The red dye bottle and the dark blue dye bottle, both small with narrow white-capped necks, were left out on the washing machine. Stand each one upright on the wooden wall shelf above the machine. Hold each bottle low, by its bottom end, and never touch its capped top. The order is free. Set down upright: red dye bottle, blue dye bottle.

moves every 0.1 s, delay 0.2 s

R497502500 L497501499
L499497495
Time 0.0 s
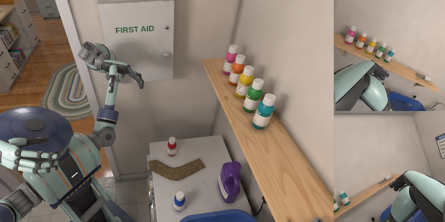C544 R415630345574548548564475427096t515488623i521606624m504606625r487607622e340668278 L460632417533545417408497461096t515512623i521394624m504394625r487393622e421671499

R497500499 L503494487
L508491478
L512489470499500499500
L517491464
L524495460498502498500
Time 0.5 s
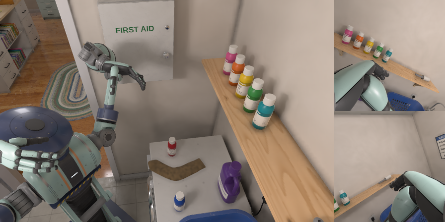C544 R415630345574548548564475427096t515488623i521606624m504606625r487607622e340668278 L464628409533545417408497461096t515512623i521394624m504394625r487393622e421666494

L530503459497504497500
L534511461496505497500
L536520467495505497500
L536528472494506496500e543516500
L535534477494507496500e545523504
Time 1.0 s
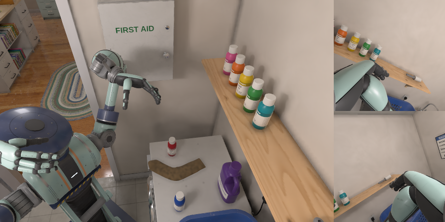C544 R415630344574548548564475427096t515488623i521606624m504606625r487607622e340668278 L484632388530538412405499468096t515512623i521394624m504394625r487393622e429661487

L534539481494507496500e544528506
L533542486495506496500e542532508
L531544489495506496500
L529546492495505497500
L528548495495504497500
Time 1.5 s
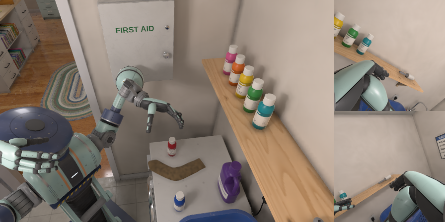C544 R415630344574548548564475427096t515488623i521606624m504606625r487607622e340668278 L501651380522528407403504478096t515512623i521394624m504394625r487393622e447673491

L526549497496504497500
L525550499496503498500
L524550501497501499500
L522550502497499499500
L520551504498498499500
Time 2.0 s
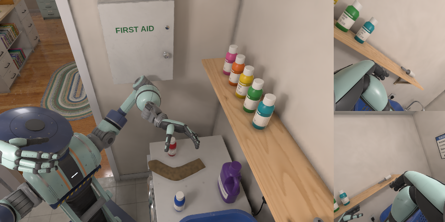C544 R415630345574548548564475427096t515488623i521606624m504606625r487607622e340668278 L516677378518520404402506483096t515512623i521394624m504394625r487393622e460694495

L519552505499498500500
L518551507499497501500
L517551509499495501500
L516552511500494501500
L514552512501493501500
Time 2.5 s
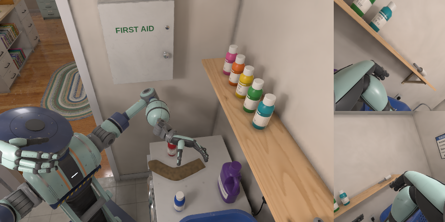C544 R415630345574548548564475427096t515488623i521606624m504606625r487607622e340668278 L529707382524518404403506477096t515512623i521394624m504394625r487393622e467716498

L511552514501493502500
L510552516501492502500
L508551519501492502500
L507551521501492502500
L505551522501491502500e485550501
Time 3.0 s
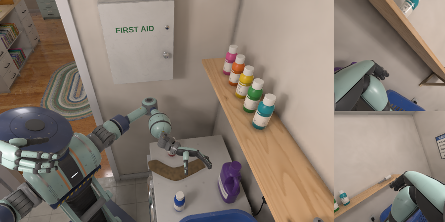C544 R415630344574548548564475427096t515488623i521606624m504606625r487607622e340668278 L536735390536520409407503464096t515512623i521394624m504394625r487393622e464737500

L503550523501491502500e480558496
L499549524502492502500
L496549527502492502500
L493547529501493501500e469533501
L489546530501493501500e467529501
